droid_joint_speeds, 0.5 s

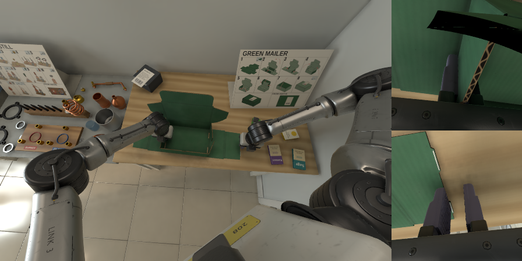R joints 67 74 -123 131 43 -57 112, 243 -343 817, 0 0 -100, -62 -79 0, 20. L joints 76 5 -118 76 80 -60 39, 498 -20 803, 2 2 -100, -62 -79 -3, 3. Torso joints 474. Base. Head -31 69. Camera 208 -29 1517, 31 -19 -93, -52 -85 0

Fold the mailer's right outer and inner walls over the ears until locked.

[-0.09, -0.09, 0.01, -0.12, -0.06, 0.07, 0.05, 1.00, 0.00, 0.00, 0.00, 0.00, 0.00, 0.00, 0.00, 1.00, 0.000, 0.000, 0.000, 0.000, 0.00, 0.00]
